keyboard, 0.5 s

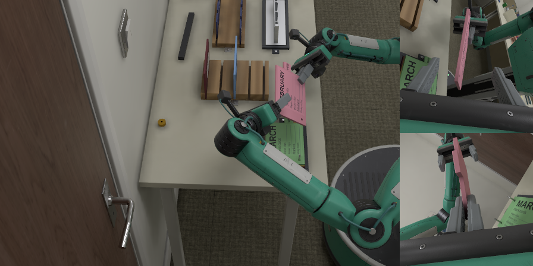R 223 1178 1130, -46 -14 -88, -62 75 21, 5. L 134 1122 995, 52 34 78, 72 -67 -18, 80. Base. Camera 1345, -4 78 63, 100 5 0

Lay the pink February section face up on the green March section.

R> a1 f31 s24 k1 e3 l19 x5 L> d6 f16 s35 k6 q6 j15
